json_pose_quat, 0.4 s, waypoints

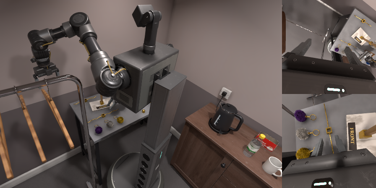R 382 -20 86, 14 64 -76, 98 -22 0, 38. L 536 338 411, 0 0 -100, 0 -100 0, 110. Base. Camera -407 685 1038, 45 -66 -60, -77 -63 10
{"right": {"position": [0.382, -0.020, 0.086], "rotation": [0.218, -0.732, -0.586, -0.272], "gripper": 0.038}, "left": {"position": [0.536, 0.338, 0.411], "rotation": [0.000, -1.000, 0.000, 0.001], "gripper": 0.110}, "base": [0.000, 0.000, 0.000]}

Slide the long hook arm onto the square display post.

{"right": {"position": [0.396, 0.040, 0.018], "rotation": [0.221, -0.730, -0.585, -0.275]}, "left": {"position": [0.536, 0.337, 0.411]}}
